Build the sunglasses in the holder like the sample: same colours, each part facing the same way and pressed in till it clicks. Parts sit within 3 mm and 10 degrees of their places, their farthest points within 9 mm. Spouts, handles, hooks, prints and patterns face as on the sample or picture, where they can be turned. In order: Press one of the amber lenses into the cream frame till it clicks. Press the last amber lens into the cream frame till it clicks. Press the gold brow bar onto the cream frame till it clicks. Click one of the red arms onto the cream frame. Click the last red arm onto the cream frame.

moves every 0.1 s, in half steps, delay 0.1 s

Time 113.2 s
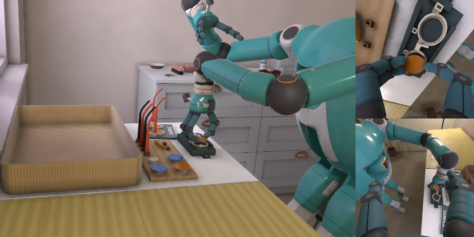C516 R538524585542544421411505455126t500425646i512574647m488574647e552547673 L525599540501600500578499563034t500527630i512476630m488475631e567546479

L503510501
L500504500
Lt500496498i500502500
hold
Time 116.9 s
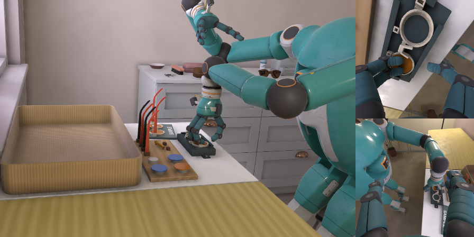C516 R538525585542544421411505455126t500425646i512574647m488574647e552547673 L530602545498600499578502562045t500532630i512470630m488471630e568549480

L486460471501490497500m500494504
L474464445502482499500i500501498m500501498
L466480422502476499500i500504496m500504496
L462492411502472499500
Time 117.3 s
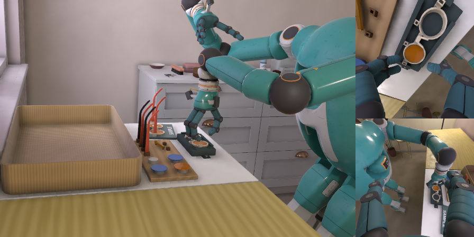C516 R538524585542544421411505455126t500425646i512574647m488574647e552546673 L526595536500600500572500570049t500532630i512467634m488466634e568545476

L460498407500472500500i500502498
L460498407500472500500m500501499
L461498409500472500500
L462498408500472500500
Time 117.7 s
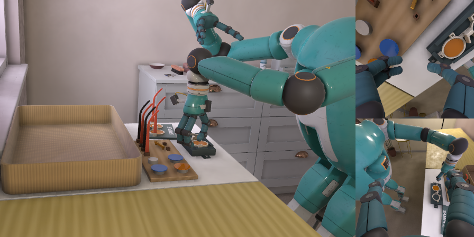C516 R538524585542544421411505455126t500425646i512574647m488574647e552546673 L517594515500600500555500584046t500532629i512469631m488469631e573542467

L465496408500474500500e513496480
L472494416498476501500
L481494429498478501500
L490496459
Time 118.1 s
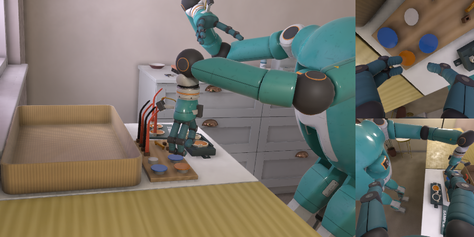C516 R538524585542544421411505455126t500425646i512574647m488574647e552546673 L510593496500600500538500593046t500532630i512470631m488469631e576541462

L497498488500496500500
hold
hold
hold
hold
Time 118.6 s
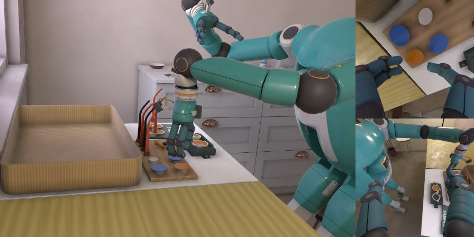C516 R538524585542544421411505455126t500425646i512574647m488574647e552546673 L509593493500600500534500594046t500532630i512470631m488469631e576540460

L501508502t500501501i500501500m500501500
L502518503t500498500i500503499m500503499
L502530503t500501501i500501500m500501500
L501536502t500498499i500502499m500502499
L500532500i500499500m500500501
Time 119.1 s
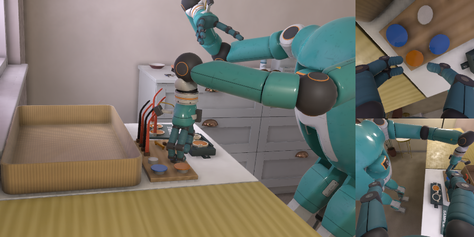C516 R538524585542544421411505455126t500425646i512574647m488574647e552546673 L509596493500600500534500594044t500532630i512471630m488471630e577542461

L500526500
L500518500m500499500
L500510500
L500504500
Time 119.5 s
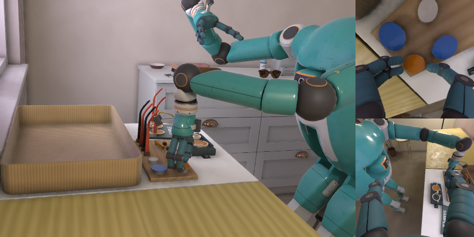C516 R538524585542544421411505455126t500425646i512574647m488574647e552546673 L509602493500600500534500594043t500530629i512471630m488471631e577544461

hold
hold
hold
Lt500495500i500505500m500505500
hold
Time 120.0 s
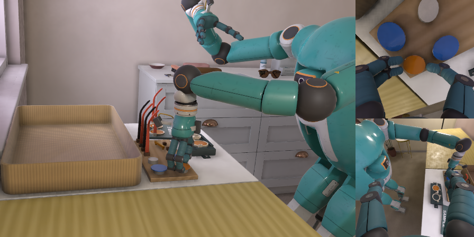C516 R538524585542544421411505455126t500425646i512574647m488574647e552546673 L509603493500600500534500594043t500530629i512471630m488470630e577544461

Lt500495500
Lt500502500i500505500m500500501
Lt500502500i500500501
Lt500500499i500501499m500502499
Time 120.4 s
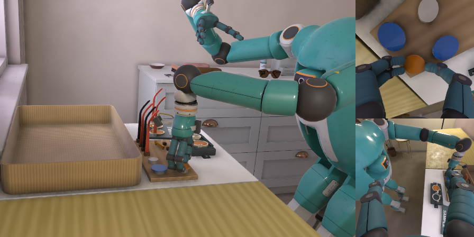C516 R538524585542544421411505455126t500425646i512574647m488574647e552546673 L509602493500600500534500594036t500527629i512476630m488474631e577544461

Lt500498499i500501499m500503499
Lt500496499i500503499m500504499
L500498500
L500494500
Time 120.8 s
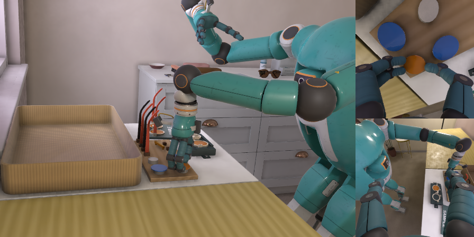C516 R538524585542544421411505455126t500425646i512574647m488574647e552547673 L509603493500600500534500594035t500527629i512476630m488475630e577544461

L499486503t500496499i500503499m500503499
L500478504500502500500t500495499i500504499m500504499
L503476512500508500500
L505482526500516500500t500494498m500505499
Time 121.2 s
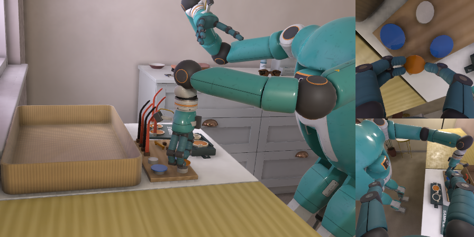C516 R538524585542544421411505455126t500425646i512574647m488574647e552547673 L510599494500600500536500593034t500527630i512476630m488475630e577543461

L505490542500526500500i500505499
L510496556500534500500
L511498562500536500500
L510500565500538500500
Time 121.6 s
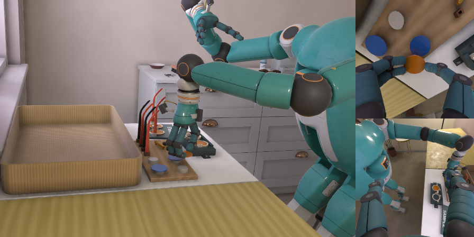C516 R538524585542544421411505455126t500425646i512574647m488574647e552546673 L511597504500600500554500584034t500527630i512477631m488475631e575542463

L509500563500538500500
L509500563500538500500
L509498563502538499500
L511498562502538499500
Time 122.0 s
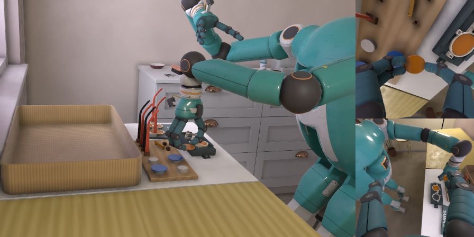C516 R538524585542544421411505455126t500425646i512574647m488574647e552546673 L514597518500600500576500565034t500527630i512477631m488475631e571542469

L511500562500538500500
L509500563500538500500
L510498565500538500500
L512498563500536500500
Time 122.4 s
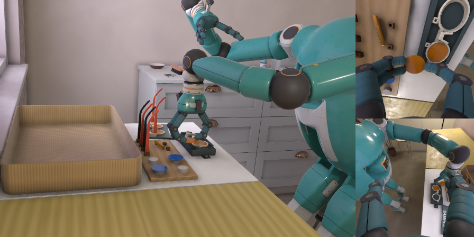C516 R538524585542544421411505455126t500425646i512574647m488574647e552546673 L516597532500600500592500540034t500527630i512477631m488475631e567542476

L511500562500536500500
L509500563502538499500
L509500563502538499500
L510500560500536500500e489504545
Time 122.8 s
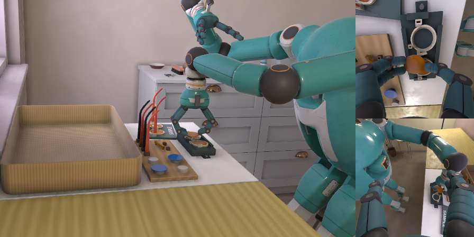C516 R538524585542544421411505455126t500425646i512574647m488574647e552546673 L519596546500600500599500512034t500527630i512477631m488475631e564542485

L509500551500530500500
L507498536500522500500
L503498519500512500500
hold
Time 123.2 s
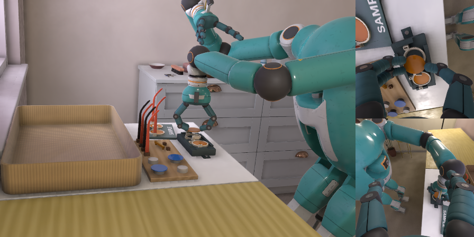C516 R538524585542544421411505455126t500425646i512574647m488574647e552546673 L520596556500600500600500491034t500527630i512477631m488475631e562542493

hold
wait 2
L500508500500502500500
L500516500
L500520500500502500500
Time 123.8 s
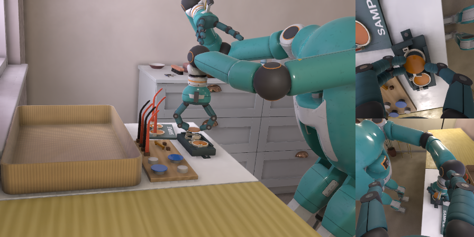C516 R538524585542544421411505455126t500425646i512574647m488574647e552546673 L521597556500600500599500490034t500527630i512477631m488475631e562542494

L498520501500502500500
L500516500500502500500
L500510500
hold
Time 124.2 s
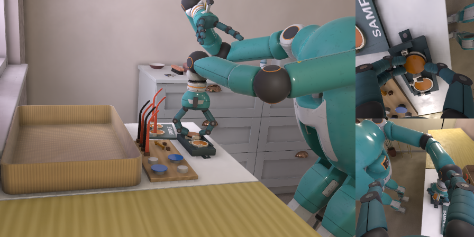C516 R538524585542544421411505455126t500425646i512574647m488574647e552546673 L520601556500600500599500489034t500527630i512477631m488475631e562544494

L501502502
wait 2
Lt500495498i500504498m500503499
Lt500498500i500501500m500501500
Lt500501500i500499500m500499500
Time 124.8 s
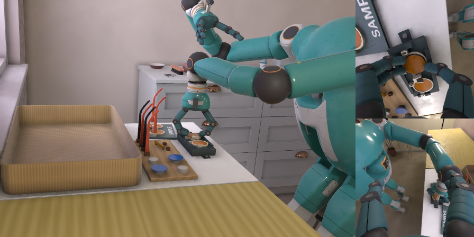C516 R538524585542544421411505455126t500425646i512574647m488574647e552546673 L520601556500600500599500489034t500527630i512477631m488475631e562544494

Lt500502500i500498500m500498500
Lt500504500i500496500m500496500
Lt500505500i500495500m500495500
Lt500505500i500492500m500494500
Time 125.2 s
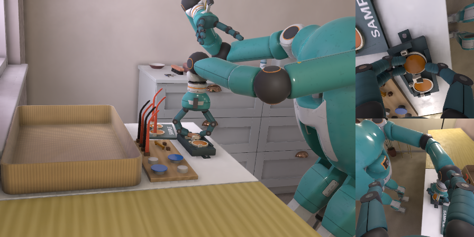C516 R538524585542544421411505455126t500425646i512574647m488574647e552546673 L521601556500600500599500489037t500528630i512475630m488474630e562544494

Lt500504500m500494501
Lt500501500i500494501
L500496500i500498501
L503488498t500499500i500501500m500499500
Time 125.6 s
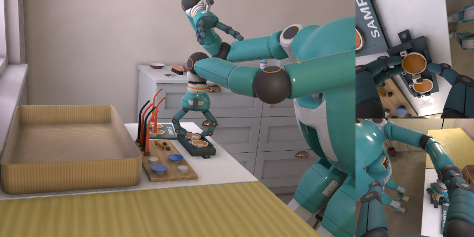C516 R538524585542544421411505455126t500425646i512574647m488574647e552546673 L521601556500600500599500489048t500533630i512468630m488469631e562544494

L517488496t500499500m500501500
L528492496
L530496495
L524496497
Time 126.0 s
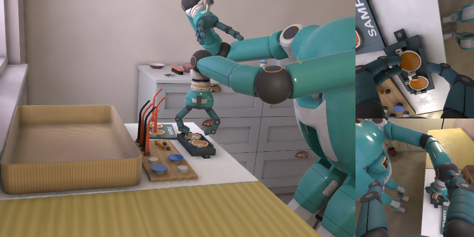C516 R538524585542544421411505455126t500425646i512574647m488574647e552546673 L524599556500600500599500489047t500532630i512469631m488468631e563544492

L513498499
L504500500
hold
hold
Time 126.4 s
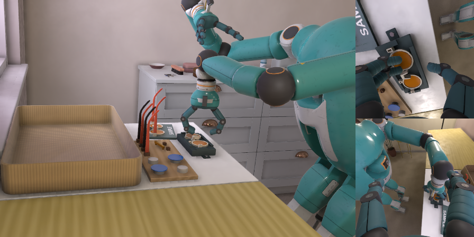C516 R538524585542544421411505455126t500425646i512574647m488574647e552546673 L527599555500600500599500489047t500532630i512469631m488469631e563544490

L500508500
L499518503
L499524503
L501524502
L503530501500500500500m500500501
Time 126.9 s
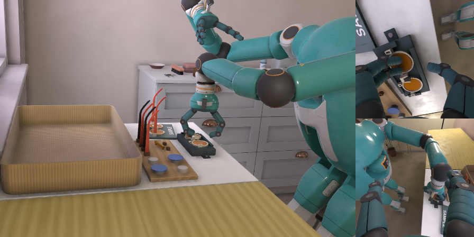C516 R538524585542544421411505455126t500425646i512574647m488574647e552546673 L527601555500600500599500489046t500532630i512470630m488470630e563545490

L504536500i500499502m500499502
L504534500
L506534498i500496505m500496505
L509530499i500495506m500495506
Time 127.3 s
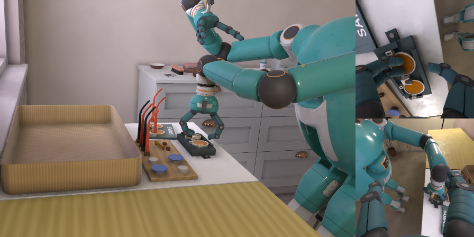C516 R538524585542544421411505455126t500425646i512574647m488574647e552546673 L526603556497600501599503489043t500532630i512472626m488472626e564546490

L509522499i500494507m500494507
L509500499i500494508m500494508
L506476498i500494508m500494508
L502460499i500495506m500495506
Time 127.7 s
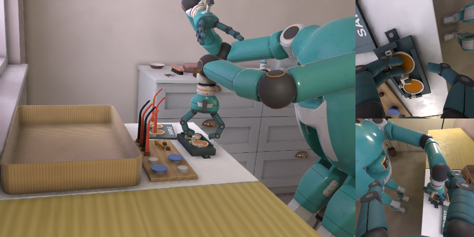C516 R538525585542544421411505455126t500425646i512574647m488574647e552547673 L527601555498600500599502489046t500532630i512469631m488469631e563545489

L500452500i500499500m500499500
L501470502i500503497m500503497
Li500504496m500504496
hold
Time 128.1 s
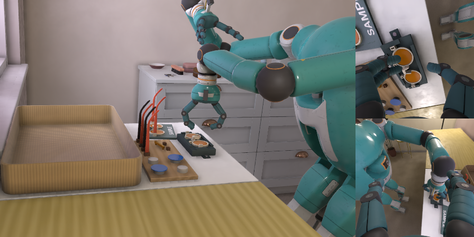C516 R538524585542544421411505455126t500425646i512574647m488574647e552546673 L528594556500600500599500489048t500532630i512467633m488467633e563541489

L499500498
hold
L500500500t500505505i500495505m500495505
Lt500518514i500481513m500481513
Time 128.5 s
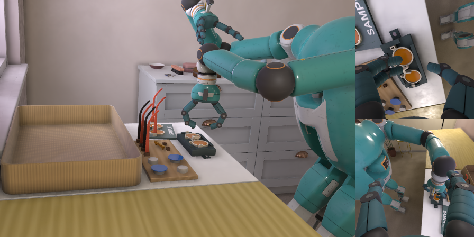C516 R538524585542544421411505455126t500425646i512574647m488574647e552546673 L527594555500600500599500489046t500532630i512469631m488469631e563541489

Lt500531516i500466516m500467516
Lt500535510i500464510m500464510
Lt500525503
Lt500514499i500489499m500489499
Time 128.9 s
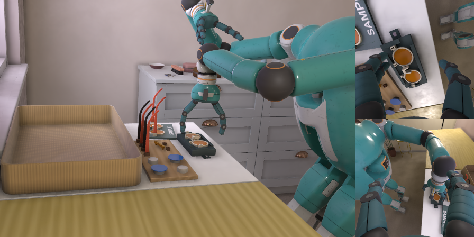C516 R538524585542544421411505455126t500425646i512574647m488574647e552546673 L527594555500600500599500489117t500567647i512432647m488432647e562541490

hold
Li500499500
Rt500504500i500496500m500496500 Lt500495500i500504500m500504500
Rt500512500i500488500m500488500 L496498498500498500500t500488500i500512500m500512500
L491496494499496503500t500488500i500512500m500512500
Rt500510499i500490499m500490499 L486492490499492503500t500490500i500511500m500511500
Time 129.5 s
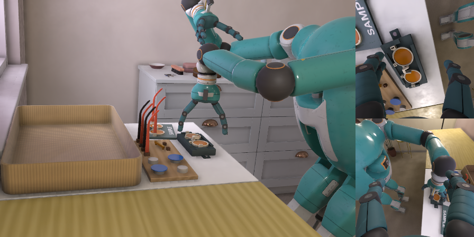C516 R538524585542544421411505455121t500430646i512568647m488568647e552546673 L527594555500600500599500489121t500570646i512432647m488432647e562541490

Rt500507499i500490499m500490499 L485490488499490503500t500493500i500511500m500511500
Rt500506500i500489500m500489500 L482490487499490503500t500494500i500511500m500512500e501500497
Rt500506500i500488500m500488500 L482492487499490503500t500495500i500511500m500512500
Rt500506500i500487500m500487500 L482492487499490503500t500494500i500511500m500512500
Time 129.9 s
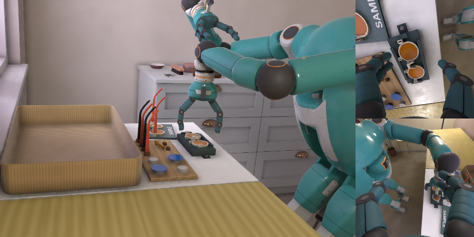C516 R538524585542544421411505455096t500441645i512555646m488555646e552546673 L524592553498600499600502496095t500558646i512446647m488447647e562540489

Rt500507500i500488500m500488500 L482490487499490506500t500493500i500511500m500512500
Rt500508500i500495500m500495500 L482490487499490506500t500492500i500511500m500512500
Rt500509500i500495500m500495500 L482490487499488503500t500491500i500512500m500512500
Rt500509500 L482490487499488503500t500491500i500512500m500512500
